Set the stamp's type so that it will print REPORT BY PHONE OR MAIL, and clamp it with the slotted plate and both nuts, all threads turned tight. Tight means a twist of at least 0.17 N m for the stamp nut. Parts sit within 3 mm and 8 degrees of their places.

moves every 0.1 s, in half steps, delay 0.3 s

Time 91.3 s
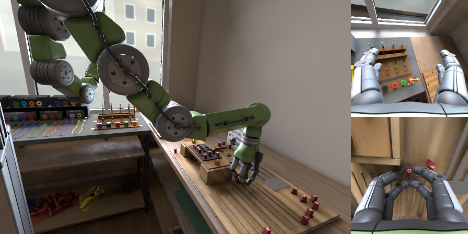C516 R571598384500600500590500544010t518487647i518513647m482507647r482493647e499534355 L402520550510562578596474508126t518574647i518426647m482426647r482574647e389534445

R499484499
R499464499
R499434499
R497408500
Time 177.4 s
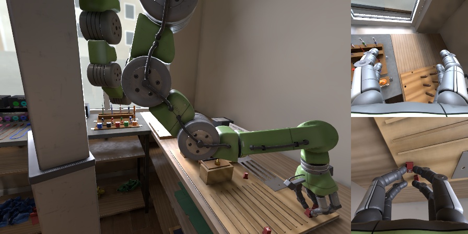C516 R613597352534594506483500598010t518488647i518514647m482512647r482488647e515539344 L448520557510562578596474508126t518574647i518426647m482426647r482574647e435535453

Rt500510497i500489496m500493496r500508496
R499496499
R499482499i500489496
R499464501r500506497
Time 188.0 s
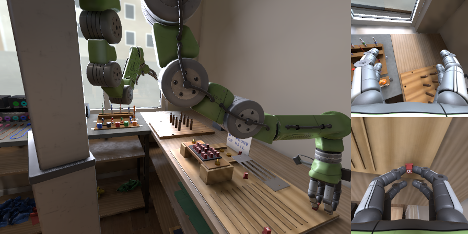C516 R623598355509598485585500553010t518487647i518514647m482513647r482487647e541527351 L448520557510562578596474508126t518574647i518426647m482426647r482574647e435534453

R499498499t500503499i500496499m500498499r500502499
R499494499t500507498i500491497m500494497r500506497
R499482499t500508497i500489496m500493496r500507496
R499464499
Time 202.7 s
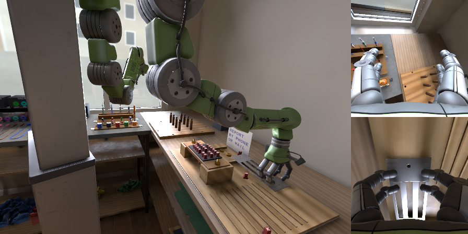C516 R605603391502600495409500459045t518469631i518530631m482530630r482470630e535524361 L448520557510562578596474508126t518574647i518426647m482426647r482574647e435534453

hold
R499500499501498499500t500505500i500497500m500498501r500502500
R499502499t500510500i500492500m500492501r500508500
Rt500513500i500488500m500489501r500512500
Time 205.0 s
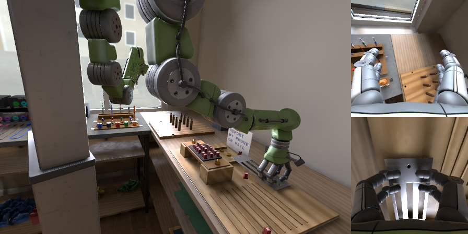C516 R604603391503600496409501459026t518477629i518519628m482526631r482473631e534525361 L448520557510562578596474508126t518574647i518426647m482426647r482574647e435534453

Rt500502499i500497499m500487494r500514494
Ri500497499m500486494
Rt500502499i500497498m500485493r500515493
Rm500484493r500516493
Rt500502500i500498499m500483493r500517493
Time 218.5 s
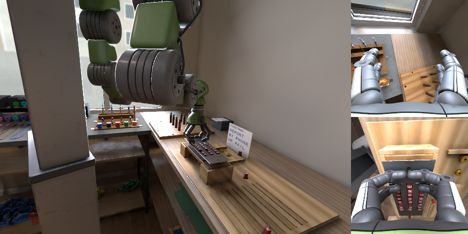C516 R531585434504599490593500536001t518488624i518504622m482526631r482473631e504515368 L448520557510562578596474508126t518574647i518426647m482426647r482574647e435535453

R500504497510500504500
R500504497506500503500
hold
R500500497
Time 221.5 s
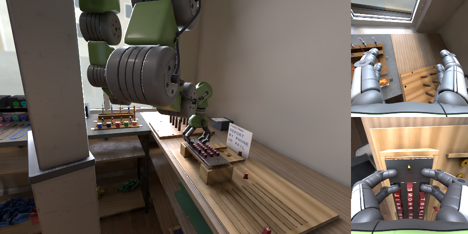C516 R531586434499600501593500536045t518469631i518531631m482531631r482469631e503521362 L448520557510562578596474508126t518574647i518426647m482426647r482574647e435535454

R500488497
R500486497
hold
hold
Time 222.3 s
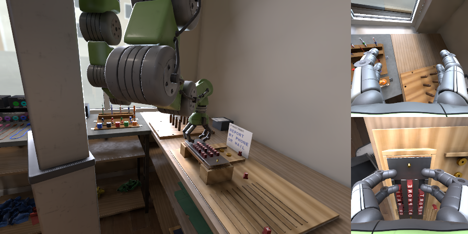C516 R531583434499600501593500536046t518469631i518531631m482531631r482469631e503520362 L448520557510562578596474508126t518574647i518426647m482426647r482574647e435535454

R500468497t500502498i500494497m500495498r500505498
R499472499t500496500i500498500m500499500r500502500
R497480500500502497500t500499500i500497500m500497500r500503500
Rt500502501i500498501m500497501
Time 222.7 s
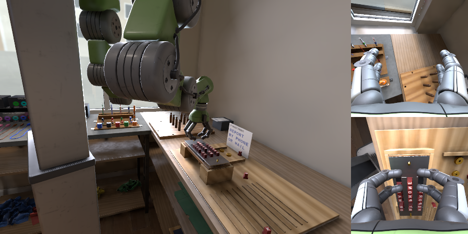C516 R531580434499600501593500536027t518479631i518522631m482523631r482477631e503517362 L448520557510562578596474508126t518574647i518426647m482426647r482574647e435535453

R500498497500500500500i500499500m500499500r500501500
Rt500507497i500490495m500490496r500510496
R500498497t500502500i500499500m500499500r500501500
Rt500503499i500495498m500495498r500505498
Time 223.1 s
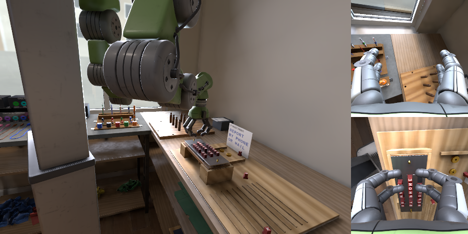C516 R531576435500600501594499535024t518478630i518519630m482519630r482481630e502515362 L448520557510562578596474508126t518574647i518426647m482426647r482574647e435535453

Rt500499501i500505502m500504502r500496502
Rt500499501i500504502 B500502496
B502509483
B504518466
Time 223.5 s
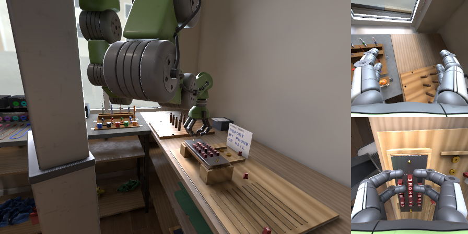C516 R531576435500600501594500535017t518482630i518515629m482515629r482485629e502515362 L448520557510562578596474508126t518574647i518426647m482426647r482574647e435535453

B506526450
B507531440
B508534435
B508534435
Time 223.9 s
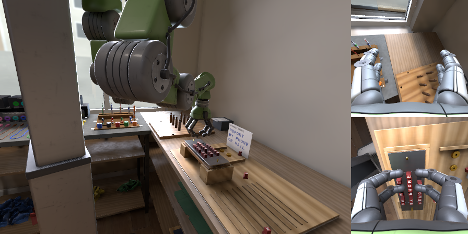C516 R533576432500600502596500529021t518481630i518518631m482518630r482482630e500515362 L459519560516561577597474501126t518574647i518426647m482426647r482574647e437535457

B507531440
B506525451
B504517466
B502507484
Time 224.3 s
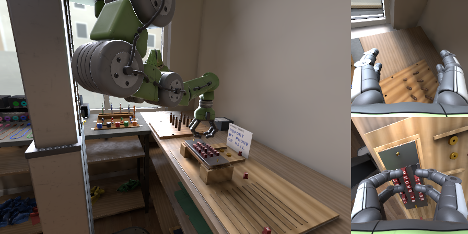C516 R537576430500600501599500510021t518481630i518518631m482518630r482482630e492515366 L489520570530562573595474483126t518574647i518426647m482426647r482574647e448535471

hold
hold
hold
hold
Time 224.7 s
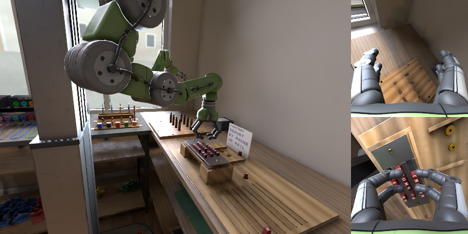C516 R539576427500600501600500502021t518481630i518518631m482518630r482482630e488515368 L503520571536562570593474475126t518574647i518426647m482426647r482574647e455535477

hold
hold
hold
hold
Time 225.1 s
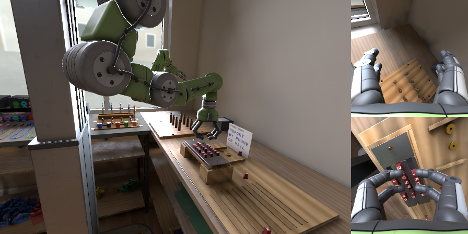C516 R539576426500600501600500502021t518481630i518518631m482518630r482482630e488515368 L503520570536562570593474475126t518574647i518426647m482426647r482574647e455535477

hold
Rt500496500i500504500m500504500r500496500
Rt500493500i500507500m500507500r500493500
hold
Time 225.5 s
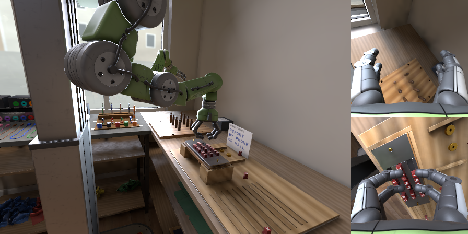C516 R539576427500600501600500502021t518481630i518518631m482518630r482482630e488515368 L503520570536562570593474475126t518574647i518426647m482426647r482574647e455535477

hold
hold
hold
R500498497500506500500
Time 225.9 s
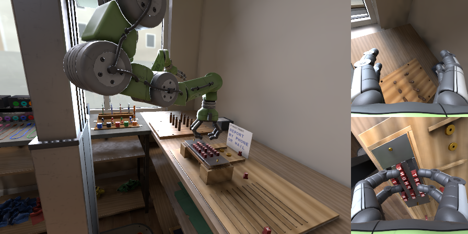C516 R539576427500600501600500502032t518476630i518524631m482524630r482476630e488515368 L503520570536562570593474475126t518574647i518426647m482426647r482574647e455535477

R501498499500520500500e504510504 Le500498500
R503498503497540500500e509522511 Le500496500
R506500506493570502500
R510498510493592504500
R513496512493604504500
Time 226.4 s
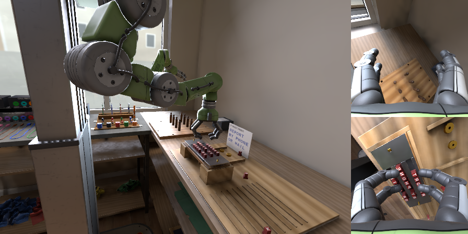C516 R539576427500600501600500498035t518474630i518525631m482525630r482475630e488516368 L503520570536562570593474475126t518574647i518426647m482426647r482574647e455535477

R514498514494608506500
R516498518496610507500
R520498519497608509500
R523496519497608509500
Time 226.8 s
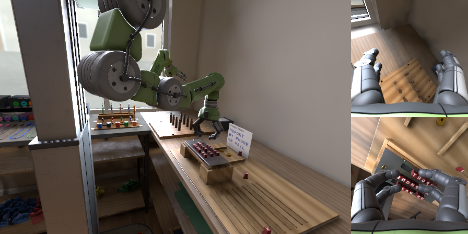C516 R542576429497600496578500438035t518474630i518525631m482525630r482475630e493519373 L503520570536562570593474475126t518574647i518426647m482426647r482574647e455534477

R526496519500610508500
R530496521503610508500
R534498519503608508500
R536498518506608508500
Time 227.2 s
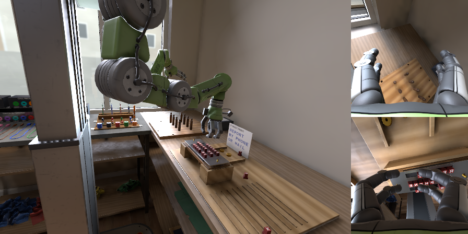C516 R546576434489599499509500400035t518474630i518525631m482525630r482475630e500521378 L503520570536562570593474475126t518574647i518426647m482426647r482574647e455534477

R537498516507610507500
R538496512507610504500
R541496509509610503500
R541498506510610501500
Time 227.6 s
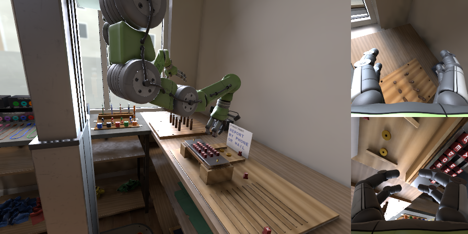C516 R553575439486598512434500425035t518474630i518525631m482525630r482475630e505525380 L503520570536562570593474475126t518574647i518426647m482426647r482574647e455534477

R543498505508610500500
R541496500510610498500
R541502498510610496500
R538518495508610494500
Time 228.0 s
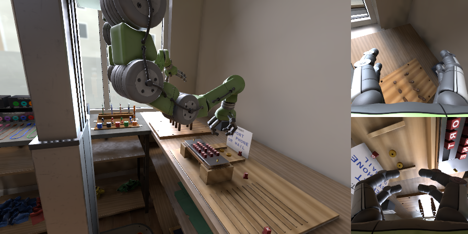C516 R562575442499597524400500497035t518474630i518525631m482525630r482475630e505531378 L503520570536562570593474475126t518574647i518426647m482426647r482574647e455534477

R537538493506610494500
R535564492504610493500
R530580492503604491500
R522576491503590491500
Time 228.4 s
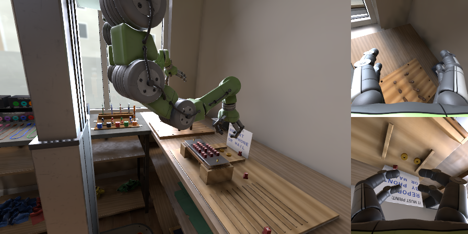C516 R572577442521595521429500571035t518474630i518525631m482525630r482475630e503535378 L503520570536562570593474475126t518574647i518426647m482426647r482574647e455534477

R515560493501570493500
R507544493501540496500
R501528496501516499500
R498518496
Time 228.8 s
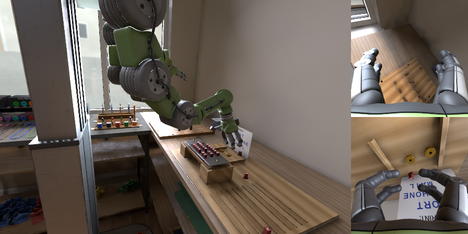C516 R579592440535593501497500600035t518474630i518525631m482525630r482475630e504536383 L503520570536562570593474475126t518574647i518426647m482426647r482574647e455534477

R500510497
R498506496500500500500
hold
R499500499
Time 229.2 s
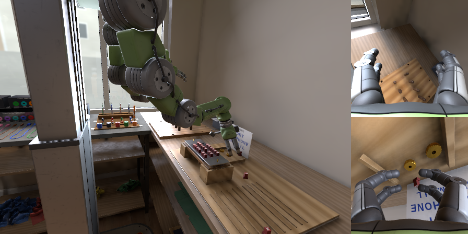C516 R581599440537593495515500599035t518474630i518525631m482525630r482475630e505536386 L503520570536562570593474475126t518574647i518426647m482426647r482574647e455534477

hold
hold
hold
hold
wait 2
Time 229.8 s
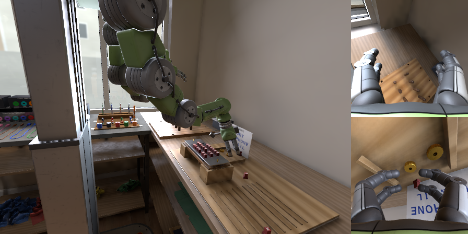C516 R581600440537593494515500599035t518474630i518525631m482525630r482475630e506536386 L503520570536562570593474475126t518574647i518426647m482426647r482574647e455534477

hold
R500506500
R500514503500502497500
R499516501
R497512500
R499508499
R499504499
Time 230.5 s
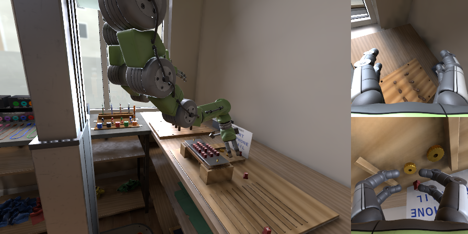C516 R581602440537593494516500599035t518474630i518525631m482525630r482475630e506536387 L503520570536562570593474475126t518574647i518426647m482426647r482574647e455534477

hold
hold
R498502496500498500500t500504500i500498500m500497500r500502500
Rt500509500i500492500m500492500r500508500
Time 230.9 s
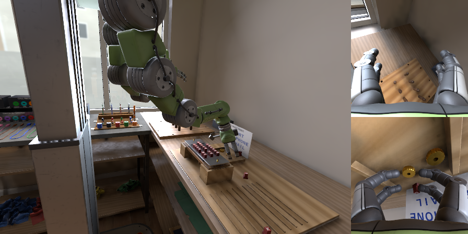C516 R581603441538592494516500599035t518474630i518525630m482525630r482475630e506536387 L503520570536562570593474475126t518574647i518426647m482426647r482574647e455534477

Rt500503500i500497500m500497500r500503500
Rt500503499i500494498m500495498r500505498
Rt500505497i500490496m500490495r500510495
Rt500508496i500487494m500487493r500513493
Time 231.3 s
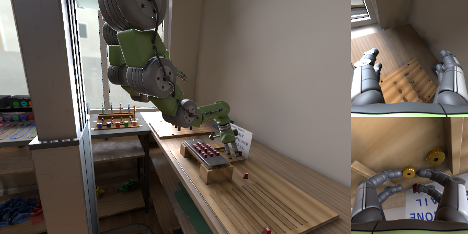C516 R581604440538593494515500599025t518480630i518521630m482521630r482479630e506536387 L503520570536562570593474475126t518574647i518426647m482426647r482574647e455534477

R499498499t500506498i500491497m500492497r500508497
R500492500t500504499i500494498m500500501r500500501
R500480500t500503500i500496500m500504504r500496504
R499462499i500495499m500504503
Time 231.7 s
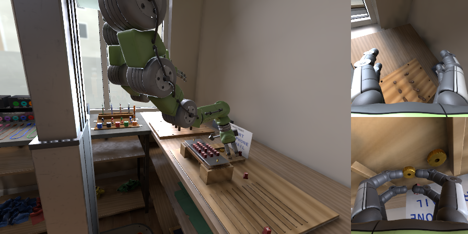C516 R581604440538593494515500599020t518482629i518517629m482511625r482489625e506536387 L503520570536562570593474475126t518574647i518426647m482426647r482574647e455534477

R496434496i500495498m500502501r500498501
R493408499500492500500t500506498i500491497m500498500r500503500
R475406503500470500500t500508497i500490496m500496498r500504498
R452422510499444501500i500489495m500494498r500505498
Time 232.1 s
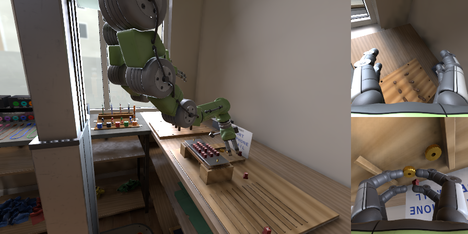C516 R581598440538592494515500599020t518482630i518518630m482513628r482487628e505536386 L503520570536562570593474475126t518574647i518426647m482426647r482574647e455534477

R430450513499418501500t501509496i500487494m500495498r500505498
R415476516500400500500i500486493m500495498r500505498
R407492516500392500500t500510495i500484492m500496498r500505498
R401498516499390499500
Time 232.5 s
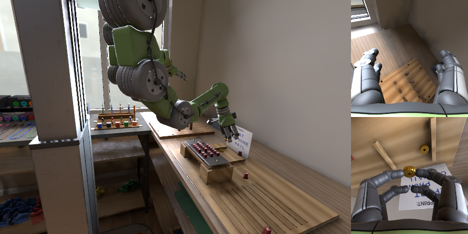C516 R574581443538593506486500599019t518483631i518518630m482509627r482491627e501536383 L503520570536562570593474475126t518574647i518426647m482426647r482574647e455534477

R400500515500390500500t500509495i500485493m500498499r500502499
R398500514500388500500t500508496i500487494m500499500r500501500
R397500509500388500500t500507497i500488495m500501501r500499501
R400500507500394500500t500506497i500490495m500502501r500497501
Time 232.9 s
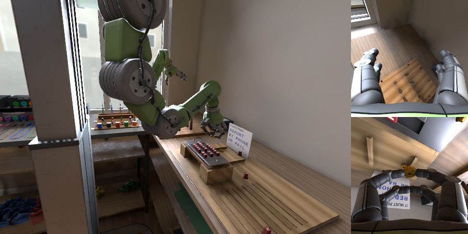C516 R553579447523593530420501560019t518483631i518518630m482507626r482494626e491540372 L503520570536562570593474475126t518574647i518426647m482426647r482574647e455534477

R417500503500412503500t500505497i500491496m500503501r500496501
R439500500500436503500t500504498i500493497m500504502r500496502
R466500498501462501500r500497502
R486500497i500492496r500499500
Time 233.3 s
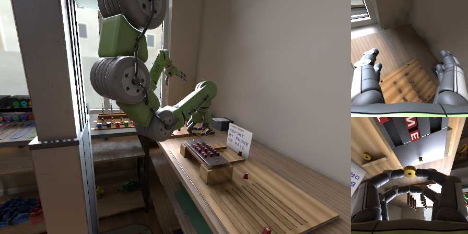C516 R532579449496593537401501487019t518483631i518518631m482508627r482492627e487541368 L503520570536562570593474475126t518574647i518426647m482426647r482574647e455534477

R497500497i500493497r500499500
R499504499499500501500m500501500
Ri500492496m500500499
R500502497t500506497m500499499r500501500
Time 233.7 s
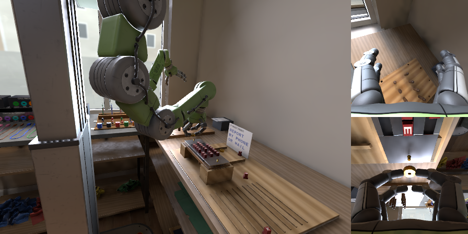C516 R525579449487593536407501464020t518483631i518518631m482511629r482489628e487540368 L503520570536562570593474475126t518574647i518426647m482426647r482574647e455534477

Ri500491496
hold
hold
hold
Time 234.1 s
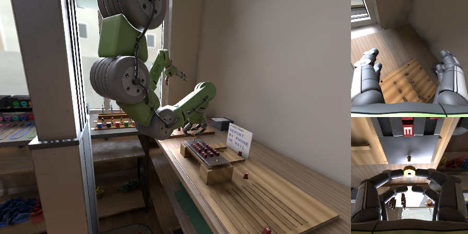C516 R525580449486593535407500464020t518483631i518518631m482511628r482489628e487540368 L503520570536562570593474475126t518574647i518426647m482426647r482574647e455534477

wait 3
R501498490
R504498484
R505500480
R505502480
R503502486
R501504493
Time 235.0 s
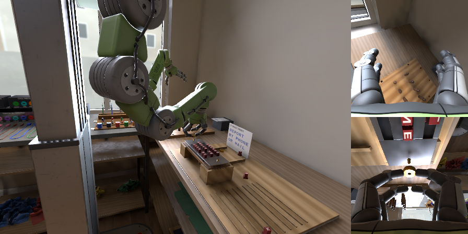C516 R526580448486593535407500464019t518483631i518518631m482511628r482489628e487540367 L503520570536562570593474475126t518574647i518426647m482426647r482574647e455534477

R500504497
R500504497
R500504497
R500506497
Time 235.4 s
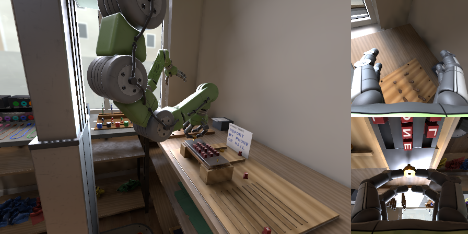C516 R527581445486593535407500464019t518483631i518518631m482511628r482489628e486540366 L503520570536562570593474475126t518574647i518426647m482426647r482574647e455534477

hold
hold
hold
R497500497
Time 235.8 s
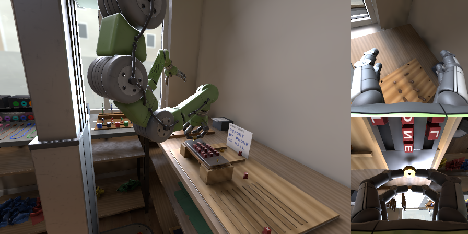C516 R527582445486593535407500464019t518483631i518518631m482511628r482489628e486541366 L503520570536562570593474475126t518574647i518426647m482426647r482574647e455534477

R497502497
R499504499
R500502497
hold
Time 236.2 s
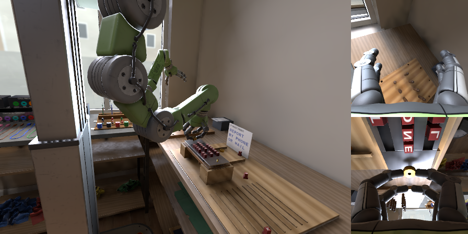C516 R527583445487593535407500464019t518483631i518518631m482511628r482489628e486541366 L503520570536562570593474475126t518574647i518426647m482426647r482574647e455534477

hold
R497498497501498499500t500504498i500493497
Rt500501499i500498499
Rt500499500i500501500m500501500r500499500
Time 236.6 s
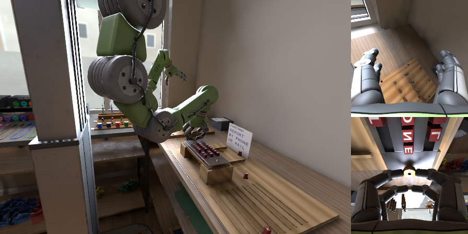C516 R527583445486593535407500464019t518483631i518518631m482511628r482489628e486541366 L503520570536562570593474475126t518574647i518426647m482426647r482574647e455534477

R500498497t500499500m500502500r500498500
Rt500498500i500502500m500503500r500497500
R500494497500502500500t500498500i500502500m500503500r500497500
R499482499t500495500i500506500m500507501r500492501
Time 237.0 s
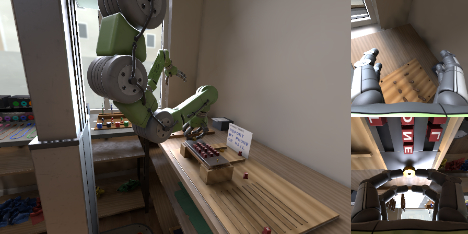C516 R527583445487593535407501463021t518481631i518519631m482511628r482489628e486541366 L503520570536562570593474475126t518574647i518426647m482426647r482574647e455534477

R499472499500502500500t500494500i500507500m500510502r500489502
R508474500499514499500i500504500m500510502r500490502
R517480502496532499500
R534490508493558499500
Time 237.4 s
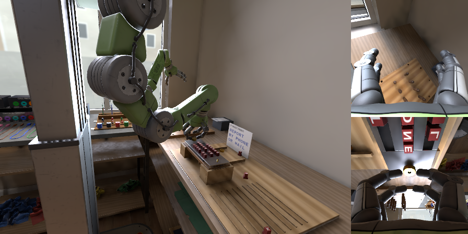C516 R527583445487593535407500464026t518479631i518521631m482514628r482486628e486541366 L503520570536562570593474475126t518574647i518426647m482426647r482574647e455534477

R548498510489582500500m500502501
R557500510489598503500
R560500510489606503500t500501499
R560500507490606504500r500499500
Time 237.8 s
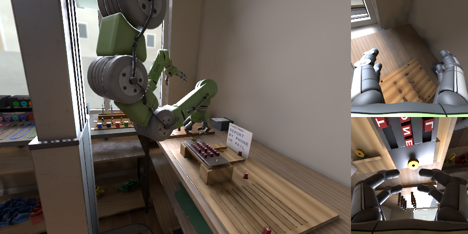C516 R531578446496594534401500487036t518474631i518526631m482524630r482476630e487540367 L503520570536562570593474475126t518574647i518426647m482426647r482574647e455534477

R558500503490606507500
R555500500492606509500
R555498500495606511500
R552500497497606511500
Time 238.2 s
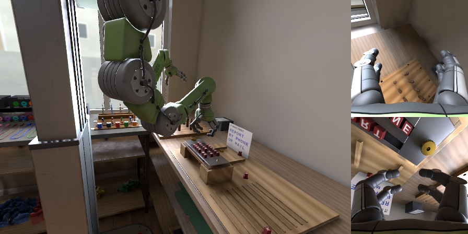C516 R545578448515597521419500559036t518474630i518526631m482525631r482475630e491539375 L503520570536562570593474475126t518574647i518426647m482426647r482574647e455534477

R548500496499606513500
R544506495502606513500
R542516496505606513500
R540544496507606510500
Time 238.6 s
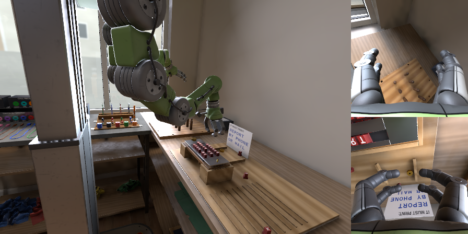C516 R557579448517599503485500599036t518474630i518526631m482525631r482475630e501533386 L503520570536562570593474475126t518574647i518426647m482426647r482574647e455534477

R537568499509604508500
R528576499510590507500
R521566501510572504500
R513548501507544501500
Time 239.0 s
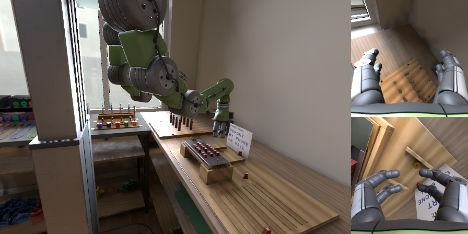C516 R566584448506600495560500580036t518475630i518526631m482525631r482475630e511529393 L503520570536562570593474475126t518574647i518426647m482426647r482574647e455534477

R506534500506520500500
R499522499504506498500
R497512497
R499506499501500499500
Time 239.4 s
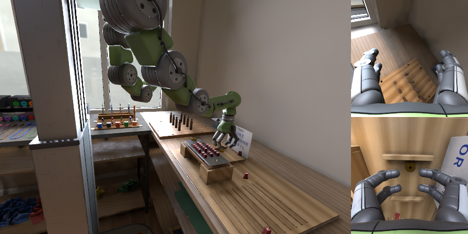C516 R571598449500600498592501539036t518475630i518526631m482525631r482475630e517527395 L503520570536562570593474475126t518574647i518426647m482426647r482574647e455535477

hold
hold
hold
hold
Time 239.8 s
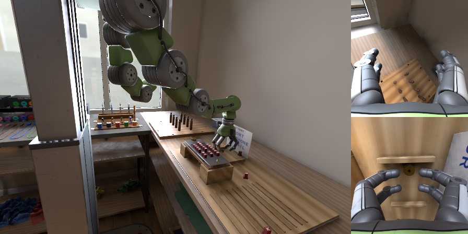C516 R571602449500600500593500536036t518475630i518526631m482525631r482475630e517527394 L503520570536562570593474475126t518574647i518426647m482426647r482574647e455535477

R498506496
R500514494
R501516496
R501512499
R497508497
